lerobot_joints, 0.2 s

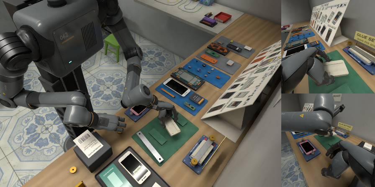R joints -32 14 -23 143 29 -69 8, 333 -80 81, -16 48 -86, 94 33 0, 43, tips 17 17 123, 26 77 124, 6 77 124, -15 77 121. L joints 20 17 -54 99 -16 -98 136, 544 63 63, 43 -22 -88, -34 -94 6, 29, tips 15 -15 123, 26 -76 125, 6 -45 63, -14 -43 56. Torso joints 749. Base. Camera 682 -429 819, -35 57 -75, 84 54 2
{"right_j1.pos": -32.4, "right_j2.pos": 14.3, "right_j3.pos": -22.7, "right_j4.pos": 142.5, "right_j5.pos": 28.6, "right_j6.pos": -68.9, "right_j7.pos": 8.5, "right_grip.pos": 45, "right_thumb_x.pos": 16.7, "right_thumb_y.pos": 17.2, "right_thumb_z.pos": 123.2, "right_index_x.pos": 26.3, "right_index_y.pos": 76.6, "right_index_z.pos": 124.5, "right_middle_x.pos": 5.6, "right_middle_y.pos": 77.4, "right_middle_z.pos": 124.1, "right_ring_x.pos": -15.3, "right_ring_y.pos": 77.2, "right_ring_z.pos": 121.2, "left_j1.pos": 20.4, "left_j2.pos": 17.2, "left_j3.pos": -54.1, "left_j4.pos": 99.3, "left_j5.pos": -16.3, "left_j6.pos": -98.4, "left_j7.pos": 135.6, "left_grip.pos": 31, "left_thumb_x.pos": 15.1, "left_thumb_y.pos": -14.9, "left_thumb_z.pos": 123.1, "left_index_x.pos": 26.2, "left_index_y.pos": -76.3, "left_index_z.pos": 124.7, "left_middle_x.pos": 5.6, "left_middle_y.pos": -45.1, "left_middle_z.pos": 63.3, "left_ring_x.pos": -13.6, "left_ring_y.pos": -42.8, "left_ring_z.pos": 56.2, "t1.pos": 748.9, "forward.pos": 0.0, "left.pos": 0.0, "turn_left.pos": 0.0}

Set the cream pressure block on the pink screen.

{"right_j1.pos": -32.5, "right_j2.pos": 14.4, "right_j3.pos": -22.6, "right_j4.pos": 142.4, "right_j5.pos": 28.7, "right_j6.pos": -68.8, "right_j7.pos": 8.4, "right_grip.pos": 45, "right_thumb_x.pos": 16.6, "right_thumb_y.pos": 17.0, "right_thumb_z.pos": 123.3, "right_index_x.pos": 26.1, "right_index_y.pos": 76.8, "right_index_z.pos": 124.5, "right_middle_x.pos": 5.6, "right_middle_y.pos": 77.6, "right_middle_z.pos": 124.2, "right_ring_x.pos": -15.6, "right_ring_y.pos": 77.0, "right_ring_z.pos": 121.2, "left_j1.pos": 13.9, "left_j2.pos": 29.2, "left_j3.pos": -56.3, "left_j4.pos": 113.5, "left_j5.pos": -15.0, "left_j6.pos": -89.0, "left_j7.pos": 126.7, "left_grip.pos": 15, "left_thumb_x.pos": 18.5, "left_thumb_y.pos": -35.9, "left_thumb_z.pos": 119.5, "left_index_x.pos": 25.2, "left_index_y.pos": -55.5, "left_index_z.pos": 119.9, "left_middle_x.pos": 5.6, "left_middle_y.pos": -45.1, "left_middle_z.pos": 63.2, "left_ring_x.pos": -13.4, "left_ring_y.pos": -42.4, "left_ring_z.pos": 56.5, "t1.pos": 749.7, "forward.pos": 0.0, "left.pos": 0.0, "turn_left.pos": 0.0}
